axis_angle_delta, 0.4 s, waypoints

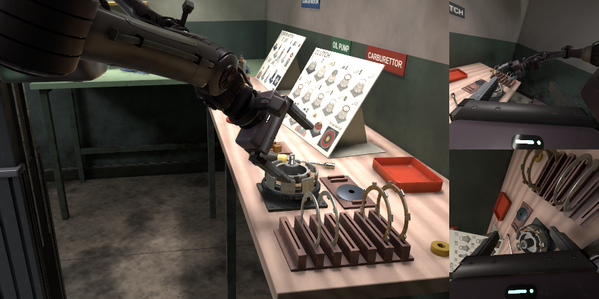R 511 -206 107, 72 17 -67, -50 -54 -68, 110. L 344 86 271, 27 -96 -7, -93 -28 25, 110. Base. Camera 284 -906 388, 12 93 -36, 99 -13 -1

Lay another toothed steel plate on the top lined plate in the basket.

right position: -1.0 -4.3 -0.1; rotation: 0.56 0.27 -0.78 44.0
left position: 0.0 0.0 0.0
base: 0.0 0.0 0.0
